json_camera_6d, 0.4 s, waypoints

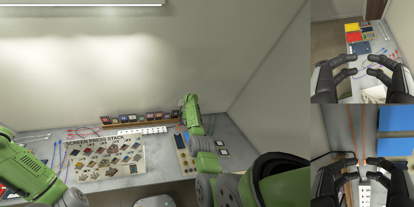R 237 153 862, 1 71 71, 13 70 -70, 16, tips 18 -16 131, 18 16 131, -18 16 130, -18 -16 130. L -633 238 435, -64 50 58, 11 -69 72, 20, tips 18 18 131, 18 -18 130, -18 -18 130, -18 18 130. Base. Camera 802, 0 -72 -69
{"right": {"position": [0.237, 0.153, 0.862], "rotation": [0.992, -0.095, 0.084, 0.127, 0.700, -0.702], "gripper": 0.016, "thumb": [0.018, -0.016, 0.131], "index": [0.018, 0.016, 0.131], "middle": [-0.018, 0.016, 0.130], "ring": [-0.018, -0.016, 0.130]}, "left": {"position": [-0.633, 0.238, 0.435], "rotation": [-0.760, -0.521, -0.389, 0.105, -0.689, 0.717], "gripper": 0.020, "thumb": [0.018, 0.018, 0.131], "index": [0.018, -0.018, 0.130], "middle": [-0.018, -0.018, 0.130], "ring": [-0.018, 0.018, 0.130]}, "base": [0.000, 0.000, 0.000]}

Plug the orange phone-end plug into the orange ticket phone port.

{"right": {"position": [0.239, 0.179, 0.886], "rotation": [0.993, -0.084, 0.083, 0.118, 0.692, -0.712], "gripper": 0.016, "thumb": [0.018, -0.016, 0.131], "index": [0.018, 0.015, 0.131], "middle": [-0.018, 0.016, 0.130], "ring": [-0.018, -0.016, 0.130]}, "left": {"position": [-0.633, 0.238, 0.434], "rotation": [-0.760, -0.520, -0.389, 0.105, -0.690, 0.717], "gripper": 0.020, "thumb": [0.018, 0.018, 0.131], "index": [0.018, -0.018, 0.131], "middle": [-0.018, -0.018, 0.131], "ring": [-0.018, 0.018, 0.131]}, "base": [0.000, 0.000, 0.000]}
